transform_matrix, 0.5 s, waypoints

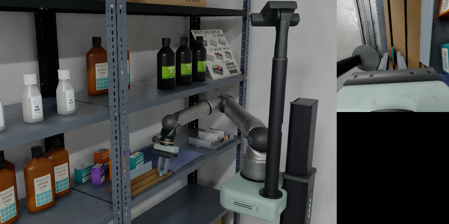R 437 169 892, 0 27 -96, 100 0 0, 22. Base. Camera -512 1464 1554, 56 -79 -23, -82 -58 0
matrix: -0.005 1.000 0.001 0.437 0.964 0.004 0.266 0.169 0.266 0.002 -0.964 0.892; gripper: 0.022
base: 0.000 0.000 0.000

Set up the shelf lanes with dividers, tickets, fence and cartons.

matrix: -0.005 1.000 0.001 0.437 0.964 0.004 0.266 0.169 0.266 0.002 -0.964 0.893; gripper: 0.000
